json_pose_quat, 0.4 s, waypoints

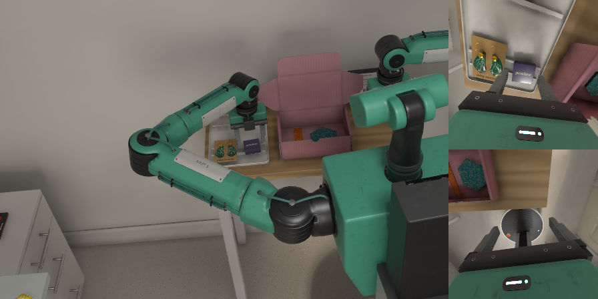R 414 -88 183, 0 0 -100, 0 -100 0, 110. L 555 293 50, 0 0 -100, -3 -100 0, 64. Base. Camera -843 372 1347, 73 0 -69, -12 -98 -13
{"right": {"position": [0.414, -0.088, 0.183], "rotation": [0.001, 1.000, 0.000, -0.001], "gripper": 0.110}, "left": {"position": [0.555, 0.293, 0.050], "rotation": [0.001, -1.000, 0.017, 0.001], "gripper": 0.064}, "base": [0.000, 0.000, 0.000]}

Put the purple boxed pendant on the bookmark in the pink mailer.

{"left": {"position": [0.556, 0.292, 0.028], "rotation": [0.002, -1.000, 0.014, -0.001], "gripper": 0.058}}
